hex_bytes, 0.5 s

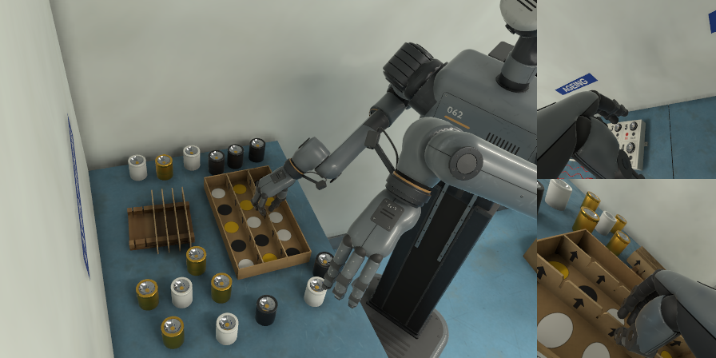R 100 1127 976, -11 99 -2, -91 -11 -39, 11, tips 16 33 123, 25 61 124, 6 61 124, -13 41 64. L 197 651 462, 0 100 0, 63 0 78, 96, tips 17 13 122, 29 -106 123, 6 -107 125, -18 -107 121. Base. Camera 1186, 7 71 70, 100 -9 0

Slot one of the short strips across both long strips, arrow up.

735AFA56E8287FF877E16800800800800800800800800800800800800800800800800800800000800800800800800800800800800800800800800800800
